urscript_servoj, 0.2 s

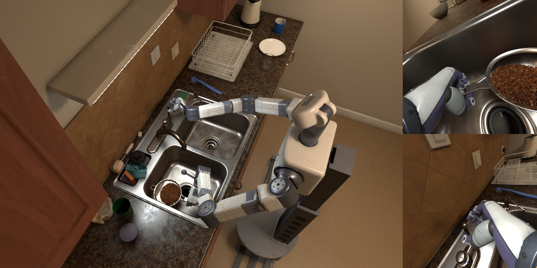R joints 61 12 -62 61 -3 -74 141, 808 -143 1054, 76 20 -62, 26 -97 0, 36, tips 15 22 124, 21 73 125, 4 74 125, -12 73 122, -27 75 109. L joints 54 29 -97 82 39 -99 172, 499 253 794, 21 8 -97, 21 -98 -3, 0, tips 17 -41 106, 20 -51 109, 6 -44 68, -10 -41 61, -22 -40 55. Torso joints 812. Base. Camera 180 782 2427, 23 -50 -83, -91 -42 0
servoj([1.0677, 0.2117, -1.0785, 1.0569, -0.0481, -1.2839, 2.4643]) # right
rq_move(158) # right
set_thumb([0.015, 0.022, 0.124]) # right
set_index([0.021, 0.073, 0.125]) # right
set_middle([0.004, 0.074, 0.125]) # right
set_ring([-0.012, 0.073, 0.122]) # right
set_little([-0.027, 0.075, 0.109]) # right
servoj([0.9472, 0.5054, -1.6973, 1.4237, 0.6843, -1.7215, 2.9958]) # left
rq_move(255) # left
set_thumb([0.017, -0.041, 0.106]) # left
set_index([0.020, -0.051, 0.109]) # left
set_middle([0.006, -0.044, 0.068]) # left
set_ring([-0.010, -0.041, 0.061]) # left
set_little([-0.022, -0.040, 0.055]) # left
set_torso([0.812])
set_base([0.000, 0.000, 0.0000])

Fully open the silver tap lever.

servoj([1.0770, 0.1768, -1.0840, 0.9710, -0.0571, -1.2331, 2.4758]) # right
rq_move(170) # right
set_thumb([0.015, 0.024, 0.124]) # right
set_index([0.021, 0.069, 0.125]) # right
set_middle([0.004, 0.072, 0.125]) # right
set_ring([-0.012, 0.071, 0.122]) # right
set_little([-0.027, 0.074, 0.109]) # right
servoj([0.9130, 0.5473, -1.5870, 1.5566, 0.5864, -1.8346, 3.0142]) # left
set_thumb([0.020, -0.057, 0.095]) # left
set_index([0.023, -0.036, 0.096]) # left
set_middle([0.006, -0.044, 0.065]) # left
set_ring([-0.010, -0.042, 0.059]) # left
set_little([-0.021, -0.041, 0.053]) # left
set_base([0.000, 0.000, -0.0001])
